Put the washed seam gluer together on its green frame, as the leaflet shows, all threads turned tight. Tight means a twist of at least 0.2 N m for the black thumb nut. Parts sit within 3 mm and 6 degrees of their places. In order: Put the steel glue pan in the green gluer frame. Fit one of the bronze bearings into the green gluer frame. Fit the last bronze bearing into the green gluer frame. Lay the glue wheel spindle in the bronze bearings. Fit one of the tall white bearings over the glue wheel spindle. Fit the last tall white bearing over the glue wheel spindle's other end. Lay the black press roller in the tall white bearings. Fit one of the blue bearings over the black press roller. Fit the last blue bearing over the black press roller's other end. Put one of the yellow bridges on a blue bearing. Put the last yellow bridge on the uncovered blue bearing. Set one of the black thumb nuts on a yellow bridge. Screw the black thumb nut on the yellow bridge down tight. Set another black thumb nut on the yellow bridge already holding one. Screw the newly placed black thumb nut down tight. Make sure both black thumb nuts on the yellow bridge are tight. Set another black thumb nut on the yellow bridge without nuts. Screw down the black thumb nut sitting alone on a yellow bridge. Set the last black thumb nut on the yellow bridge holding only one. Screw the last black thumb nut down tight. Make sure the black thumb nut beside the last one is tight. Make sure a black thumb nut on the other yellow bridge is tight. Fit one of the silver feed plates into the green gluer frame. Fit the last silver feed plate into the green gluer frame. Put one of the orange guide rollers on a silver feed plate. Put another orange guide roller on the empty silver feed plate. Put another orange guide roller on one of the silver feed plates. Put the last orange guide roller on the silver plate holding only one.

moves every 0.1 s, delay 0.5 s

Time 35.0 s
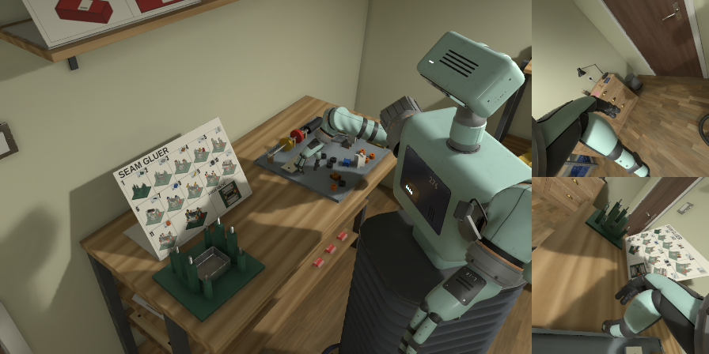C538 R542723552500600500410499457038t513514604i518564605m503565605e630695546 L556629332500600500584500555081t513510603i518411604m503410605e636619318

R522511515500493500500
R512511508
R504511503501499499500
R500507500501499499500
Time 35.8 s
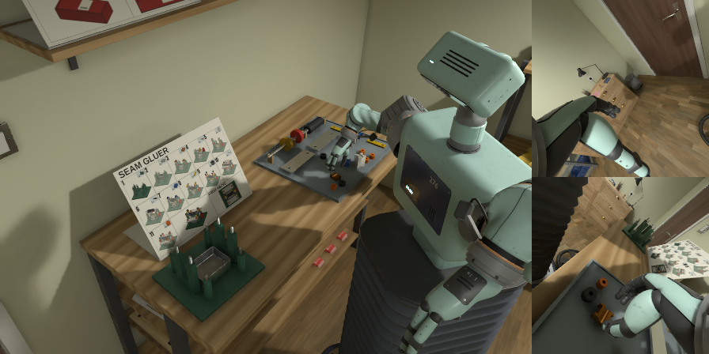C538 R566734568499600499423499437038t513514604i518564605m503565605e640689542 L556629332500600500584500555081t513510603i518411604m503410605e636619318

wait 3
R498499499
hold
hold
R499499500
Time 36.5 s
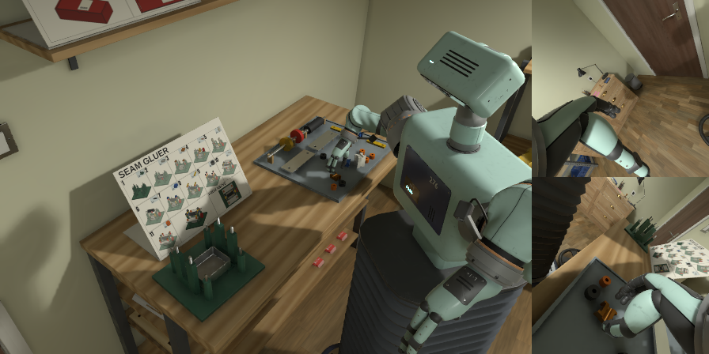C538 R566735568500600500423500436038t513514604i518564605m503565605e639690541 L556629332500600500584500555081t513510603i518411604m503410605e636619318

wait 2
R499503500
R499507499
R499509499
R499510499500501500500
R500509500
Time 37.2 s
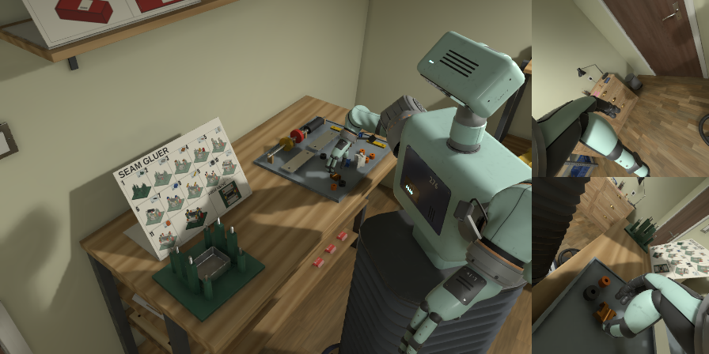C538 R566735567500600500423500436038t513514604i518564605m503565605e639690542 L556629332500600500584500555081t513510603i518411604m503410605e636619318

R500507500
hold
hold
hold
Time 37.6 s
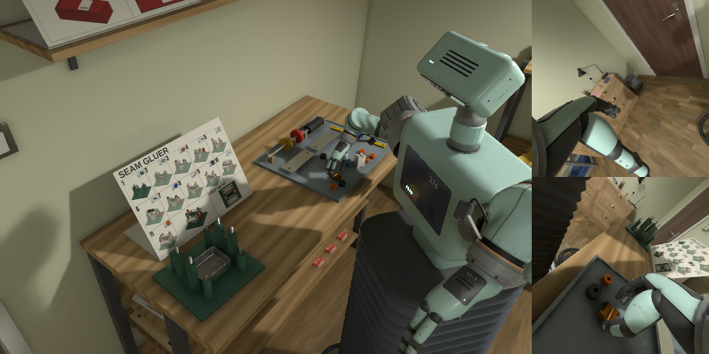C538 R565739567500600500423500436038t513514604i518564605m503565605e638692540 L556629332500600500584500555081t513510603i518411604m503410605e636619318

R499500500
R499501500
R500502500
R500502500
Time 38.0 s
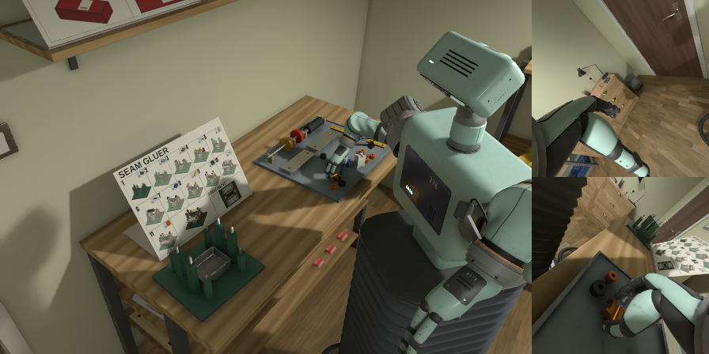C538 R566741567500600500423500437038t513514604i518564605m503565605e638693539 L556629332500600500584500555081t513510603i518411604m503410605e636619318

R500502500
R500502500
R499502500
hold
R500499501
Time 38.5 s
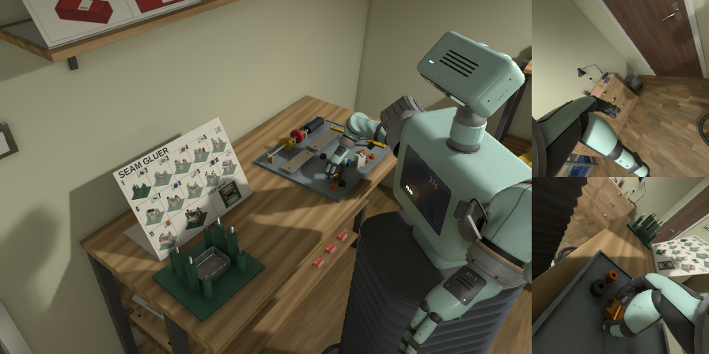C538 R566742567500600500423500437038t513514604i518564605m503565605e637694539 L556629332500600500584500555081t513510603i518411604m503410605e636619318

hold
hold
R499499500
hold
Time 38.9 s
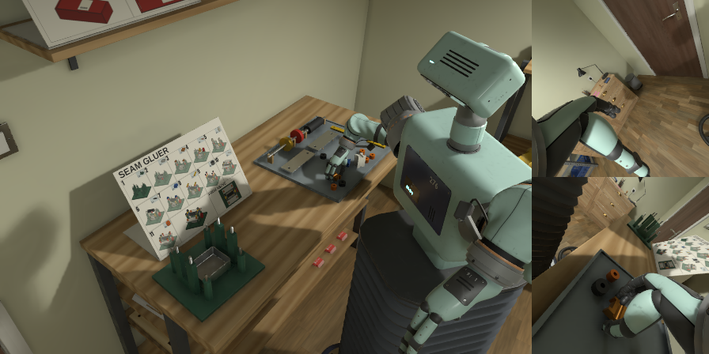C538 R565743567500600500422500437038t512513604i518564605m503565605e637694539 L556629332500600500584500555081t513510603i518411604m503410605e636619318

hold
hold
Rt500503500i500498500m500498500
Rt500506500i500495500m500495500
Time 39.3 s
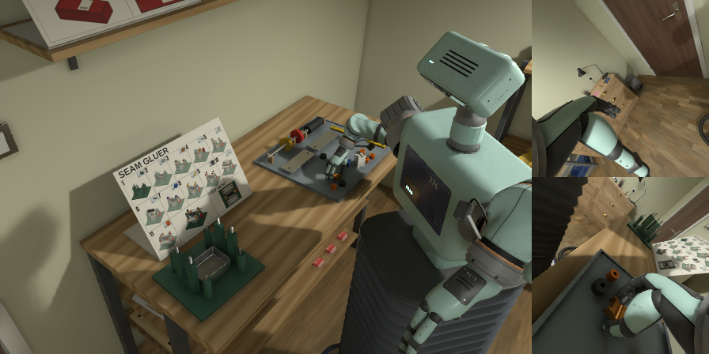C538 R565743567500600500423500437038t513514604i518564605m503565605e637694539 L556629332500600500584500555081t513510603i518411604m503410605e636619318

hold
Rt500505500i500495500m500495500
Rt500504500i500495500m500495500
Rt500504500i500495500m500495500
Rt500505500i500495500m500495500
Rt500501500i500497500m500495500
Rt500506498i500497499m500499499
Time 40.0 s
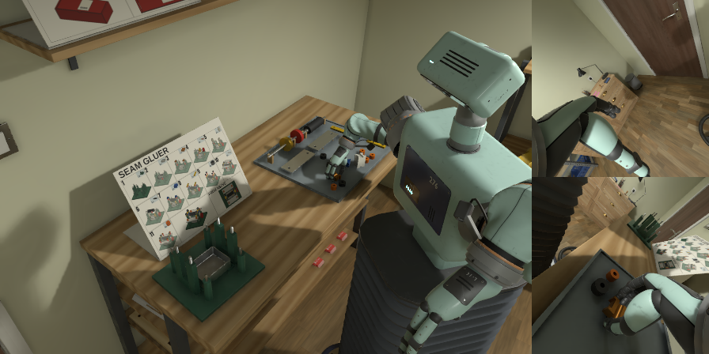C538 R565743567500600500423500437028t513519605i518559605m503560605e637694539 L556629332500600500584500555081t513510603i518411604m503410605e636619318

Rt501514496i500493497m500498498
Rt502520494i500490496m500496498
Rt501518495
Ri499489497m500494498
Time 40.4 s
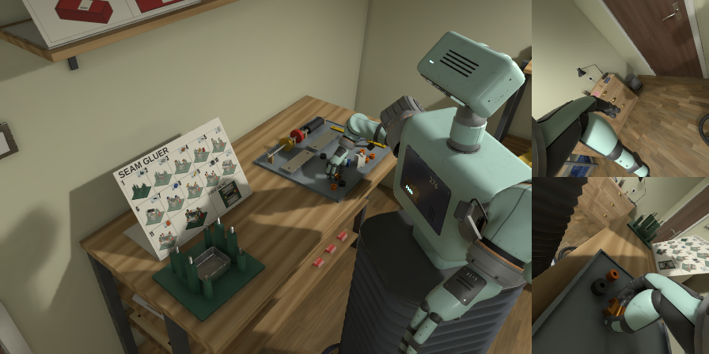C538 R565743567500600500423500437022t513520605i518555606m503555606e637694539 L556629332500600500584500555081t513510603i518411604m503410605e636619318

hold
hold
R499491500
R499482499
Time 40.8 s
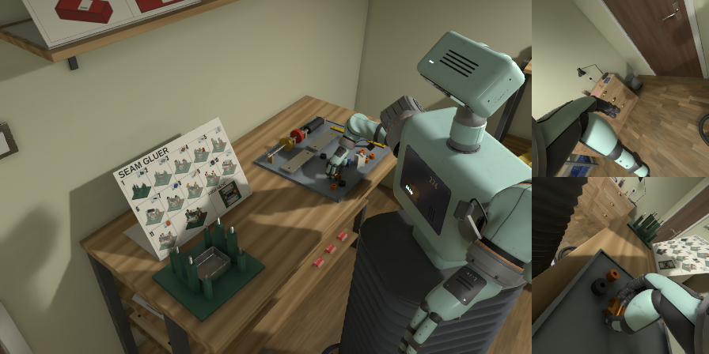C538 R565743567500600500423500437020t513522604i518555605m503555605e637694539 L556629332500600500584500555081t513510603i518411604m503410605e636619318

R497474497
R492468493500499500500
R481470482
R470476471499499500500e491499511
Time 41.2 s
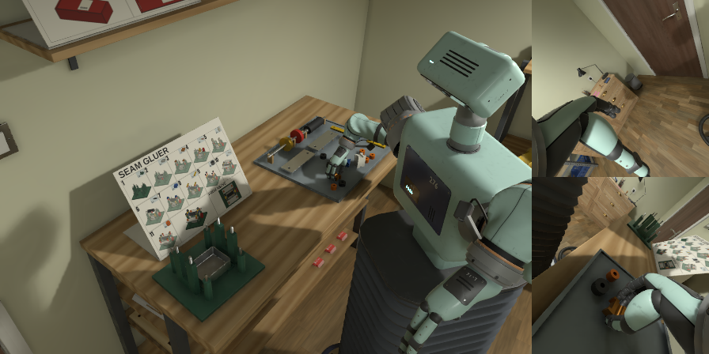C538 R565742567500600500423500437020t513522604i517555605m503555605e637693539 L556629332500600500584500555081t513510603i518411604m503410605e636619318

R464481466499499500500e484506511
R463483465500498500500e479506514
R463484465
R463484465499499501500
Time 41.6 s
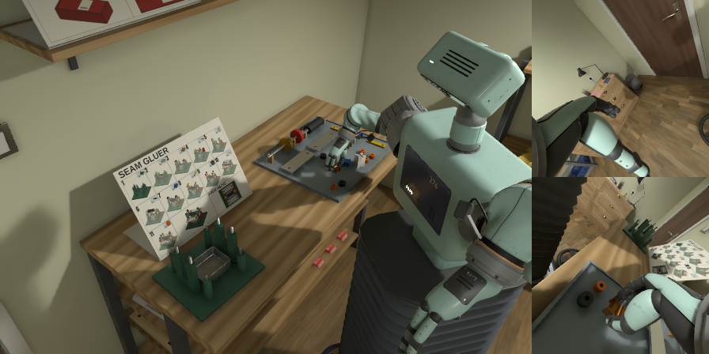C538 R561730563500600501423501436020t513522604i517555605m503555605e639687544 L556629332500600500584500555081t513510603i518411604m503410605e636619318

R463483465499499501500e466506518
R463483465499498501500e460506518
R463483465e456503518
R463483465500499500500e452501517
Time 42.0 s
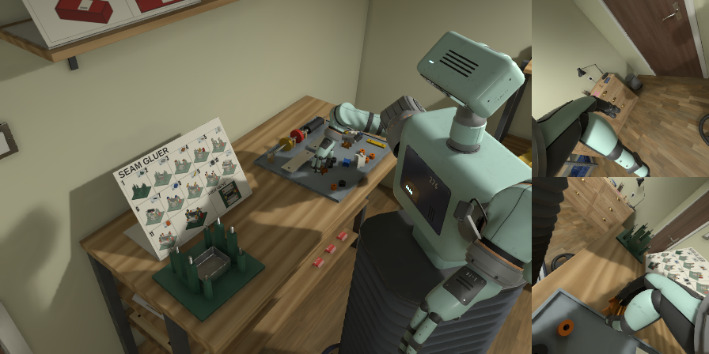C538 R545722548501600501424501434020t513522604i517555605m503555605e630689551 L556629332500600500584500555081t513510603i518411604m503410605e636618318

R463483465500499500500e447500514
R463483465499498501500e445498510
R463483465e443496506
R463483465499499501500e442495501
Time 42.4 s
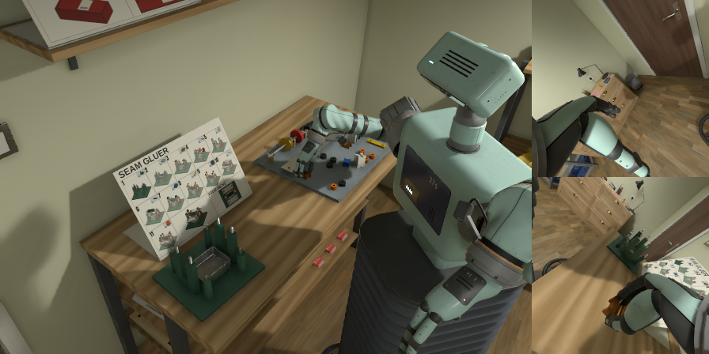C538 R531716534500600500426500433020t513522604i517555605m503555605e618691557 L556629332500600500584500555081t513510603i518411604m503410605e636619318

R463484465500499500500e442494497
R464484465500498500500e443494491
R464485464499498501500e446496484
R464486463e448497479
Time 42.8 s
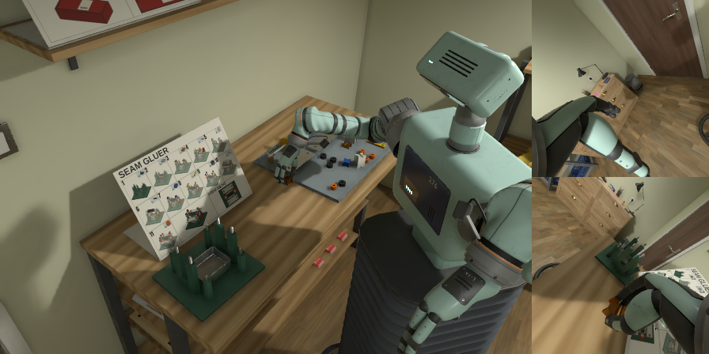C538 R515709518501600500427501431020t513522604i517555605m503555605e595690564 L555629332500600500584500555081t513510603i518411604m503410605e636619318

R464487462499499501500e450497474
R465488462500498501500e453498470
R465489462500498501500e457498466
R465491461e461498463
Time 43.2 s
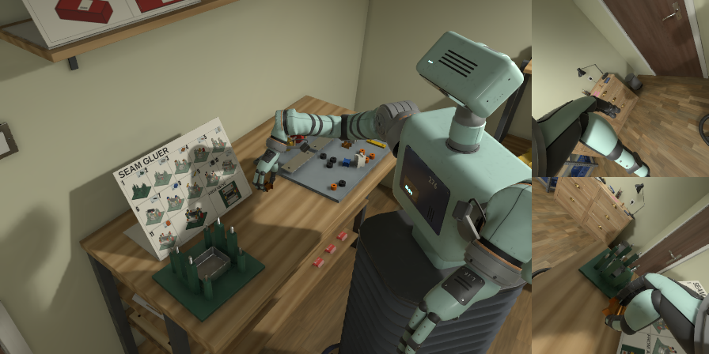C538 R496702500501600500429501430020t513522604i517555605m503555605e563687560 L555629332500600500584500555081t513510603i518411604m503410605e636618318

R466492460499499501500e464497460
R467494459499498501500e468496458
R467496459e471495456
R467497459500498501500e474493454
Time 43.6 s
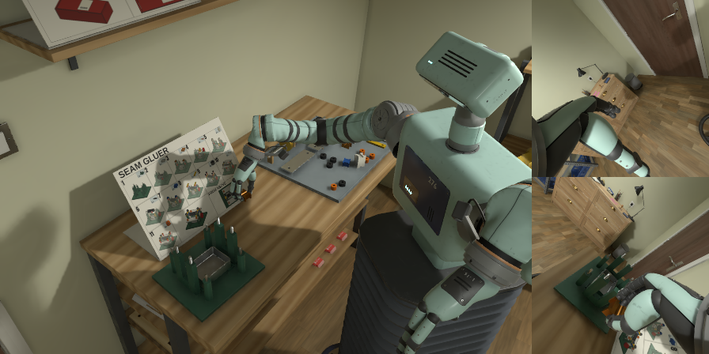C538 R480698483501600501430501428020t513522604i517555605m503555605e542685547 L555629332500600500584500555081t513510603i518411604m503410605e636619318

R468499458
R469502459500499501500
R471508463499499501500
R476515468499498501500
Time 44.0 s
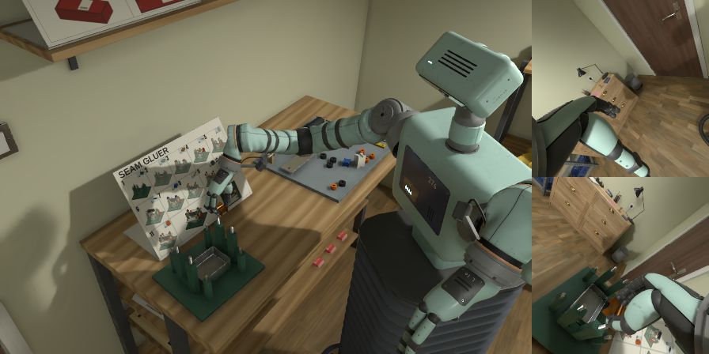C538 R465696465501600500432501427020t513522604i517555605m503555605e527683529 L555629332500600500584500555081t513510603i518411604m503410605e636618318

R484521479
R492523489
R497520495
R500514499
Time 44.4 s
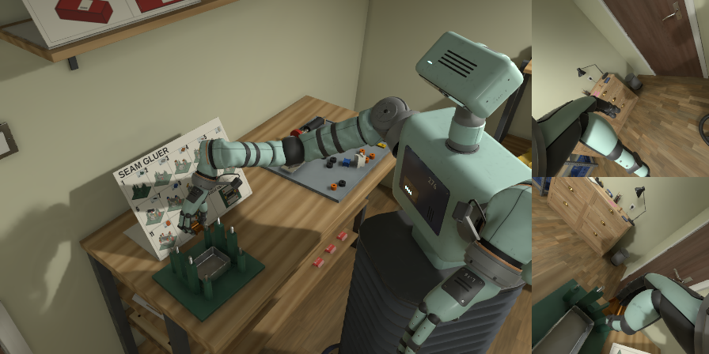C538 R451698448501600500433501426020t513522604i517555605m503555605e518677510 L555629332500600500584500555081t513510603i518411604m503410605e636619318

R501506501
hold
R501499501
R501499501
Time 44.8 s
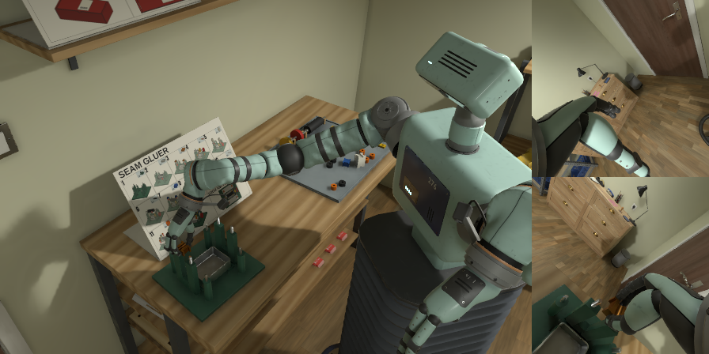C538 R446707441501600500434500425020t513522604i517555605m503555605e518678501 L555629332500600500584500555081t513510603i518411604m503410605e636619318

hold
hold
R502498502
hold
R502498502
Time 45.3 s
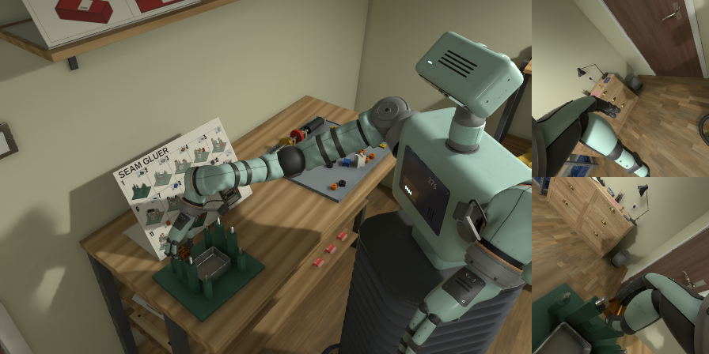C538 R446710441500600500434500425020t513522604i517555605m503555605e518679501 L555629332500600500584500555081t513510603i518411604m503410605e636619318

hold
hold
hold
hold
hold
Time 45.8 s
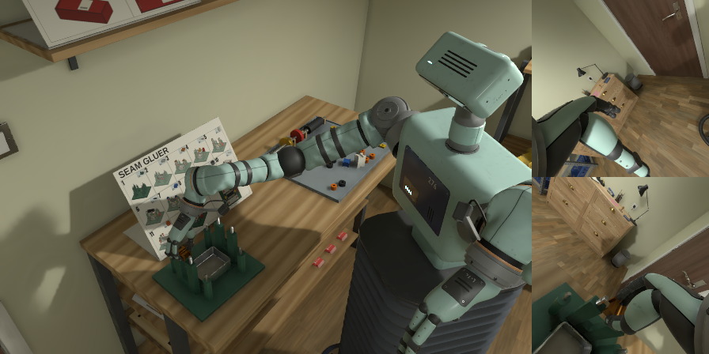C538 R446709441500600500434500425020t513522604i517555605m503555605e518679502 L555629332500600500584500555081t513510603i518411604m503410605e636619318

hold
R501499501
R501501501
R501503502
R500504502
R500504502
R501503501
R501502501
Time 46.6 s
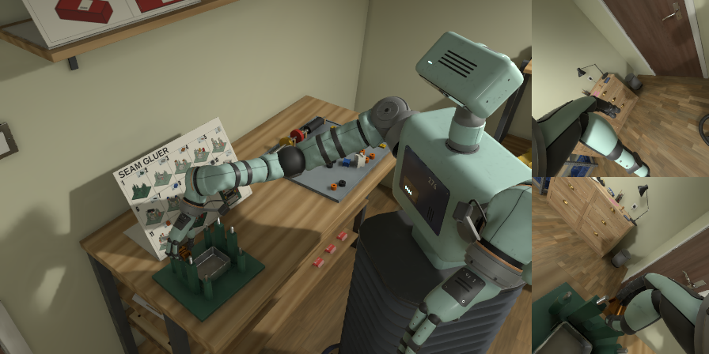C538 R446710441500600500434500425020t513522604i517555605m503555605e518679502 L555629332500600500584500555081t513510603i518411604m503410605e636619318

R501502501
R501502501
hold
hold
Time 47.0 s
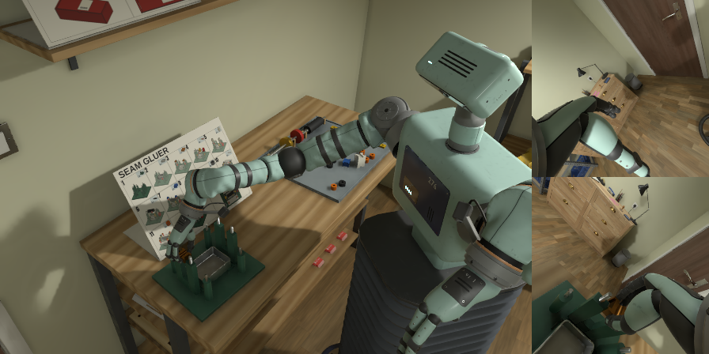C538 R446712441500600500434500425020t513522604i517555605m503555605e519680501 L555629332500600500584500555081t513510603i518411604m503410605e636619318

hold
R501503501
R501509501501500499500
R501516501502500499500
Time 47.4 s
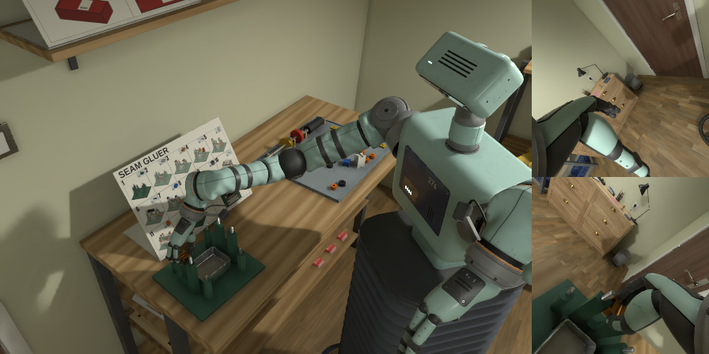C538 R446714441500600500434500425020t513522604i517555605m503555605e519680501 L555629332500600500584500555081t513510603i518411604m503410605e636619318

R501520500502500499500
R501522501502500498500
R501521501502500498500
R501516501
R501512501501500499500
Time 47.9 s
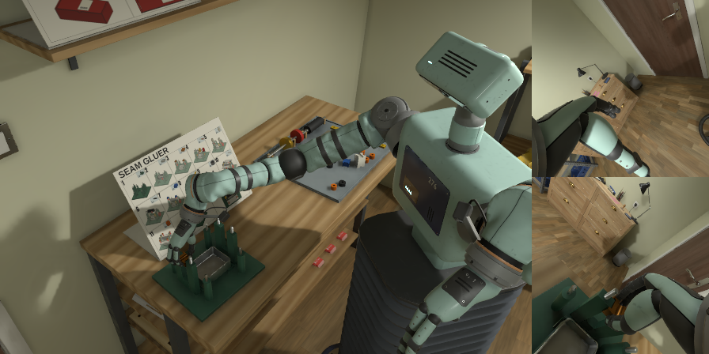C538 R446717441501600501434502425020t513522604i517555605m503555605e519681500 L555629332500600500584500555081t513510603i518411604m503410605e636619318

R501508501
R501505501t500512497i500491498m501495499
Rt500504499i500497499m500498499
Rt500499500i500501500m500501500
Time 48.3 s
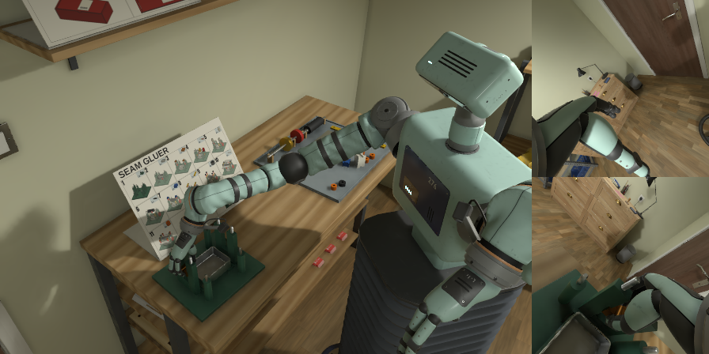C538 R446727441504600504434506425020t513522604i517555605m503555605e520682497 L555629332500600500584500555081t513510603i518411604m503410605e636619318

Rt500499500i500501500m500501500
Rt500499500i500502500m500502500
Rt500498500i500502500m500503500
Rt500494500i500506500m500506500
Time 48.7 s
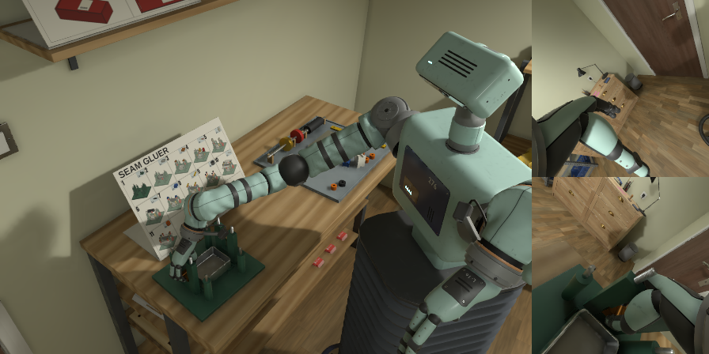C538 R446731441505600505434507425020t513522604i517555605m503555605e520682495 L555629332500600500584500555081t513510603i518411604m503410605e636619318

Ri500506500m500506500
hold
Rt500499500
hold
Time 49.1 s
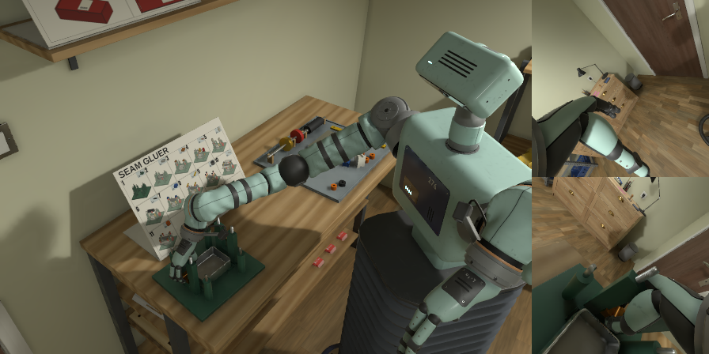C538 R446731441505600505434507425024t512520604i517557605m503557605e520682495 L555629332500600500584500555081t513510603i518411604m503410605e636619318

hold
R501491501
R501481501t500498500i500503500m500502500
R501472502t500492500i500508500m500508500
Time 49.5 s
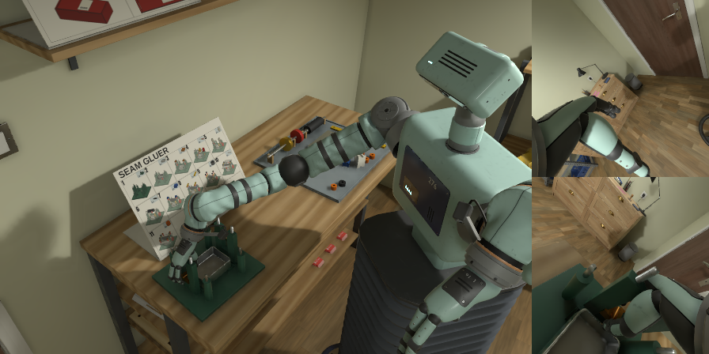C538 R446731441505600505434507425036t512515604i517563605m503564605e520682495 L555629332500600500584500555081t513510603i518411604m503410605e636619318

R502463502t500487500i500513500m500513500
R501455502t500486500i500513500m500513500
R502450503
R509452511
R517459521
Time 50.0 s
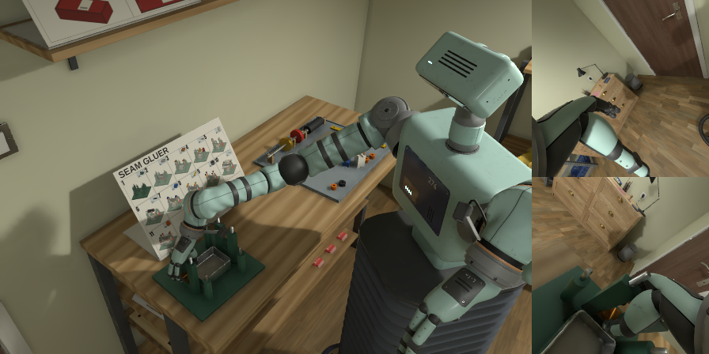C538 R446726441505600505434507425038t512514604i517565605m503565605e519681497 L555629332500600500584500555081t513510603i518411604m503410605e636619318

R525474533
R531490541
R533498544499499500500
R534499544
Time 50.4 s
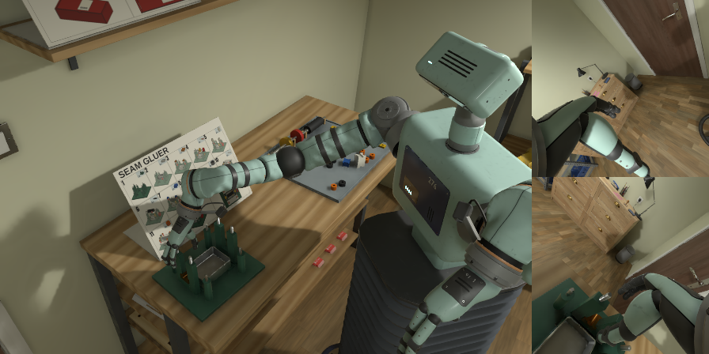C538 R447706442504600505434506425066t512500605i517579606m503579605e517676502 L555629332500600500584500555081t513510603i518411604m503410605e636619318

R534500544
R533501543
R533501543500499499500e529505540
R534502543e533504539
